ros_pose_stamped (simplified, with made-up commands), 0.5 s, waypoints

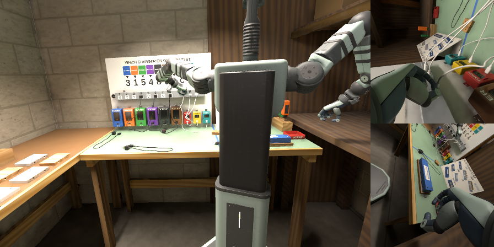R 331 -380 174, 0 0 -100, 42 91 0, 14, tips 14 21 90, 14 58 91, 5 37 62, -9 33 55. L 555 528 286, 60 16 -78, -34 94 -6, 0, tips 16 -34 89, 17 -41 89, 5 -36 56, -9 -33 50. Base. Camera -820 -64 447, 89 38 -25, 38 -92 -5
right_pose: {position: {x: 0.3305, y: -0.3799, z: 0.1739}, orientation: {x: 0.215, y: 0.977, z: -0.001, w: 0.000}}
right_gripper: {position: 0.0141}
right_thumb: {thumb_x: 0.0140, thumb_y: 0.0207, thumb_z: 0.0903}
right_index: {index_x: 0.0142, index_y: 0.0581, index_z: 0.0913}
right_middle: {middle_x: 0.0051, middle_y: 0.0367, middle_z: 0.0622}
right_ring: {ring_x: -0.0087, ring_y: 0.0335, ring_z: 0.0554}
left_pose: {position: {x: 0.5548, y: 0.5281, z: 0.2862}, orientation: {x: -0.171, y: 0.929, z: 0.028, w: 0.327}}
left_gripper: {position: 0.0000}
left_thumb: {thumb_x: 0.0162, thumb_y: -0.0344, thumb_z: 0.0893}
left_index: {index_x: 0.0166, index_y: -0.0406, index_z: 0.0893}
left_middle: {middle_x: 0.0054, middle_y: -0.0364, middle_z: 0.0561}
left_ring: {ring_x: -0.0086, ring_y: -0.0335, ring_z: 0.0503}
base: {forward: 0.0000, left: 0.0000, turn_left: 0.000}

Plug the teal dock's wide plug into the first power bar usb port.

right_pose: {position: {x: 0.3328, y: -0.3786, z: 0.1736}, orientation: {x: 0.215, y: 0.977, z: -0.002, w: -0.001}}
right_gripper: {position: 0.0142}
right_thumb: {thumb_x: 0.0141, thumb_y: 0.0201, thumb_z: 0.0907}
right_index: {index_x: 0.0143, index_y: 0.0576, index_z: 0.0913}
right_middle: {middle_x: 0.0051, middle_y: 0.0368, middle_z: 0.0623}
right_ring: {ring_x: -0.0087, ring_y: 0.0334, ring_z: 0.0555}
left_pose: {position: {x: 0.5610, y: 0.5307, z: 0.2835}, orientation: {x: -0.172, y: 0.929, z: 0.024, w: 0.326}}
left_gripper: {position: 0.0004}
left_thumb: {thumb_x: 0.0192, thumb_y: -0.0554, thumb_z: 0.0733}
left_index: {index_x: 0.0210, index_y: -0.0227, index_z: 0.0740}
left_middle: {middle_x: 0.0054, middle_y: -0.0374, middle_z: 0.0526}
left_ring: {ring_x: -0.0086, ring_y: -0.0353, ring_z: 0.0471}
base: {forward: 0.0002, left: 0.0001, turn_left: -0.001}
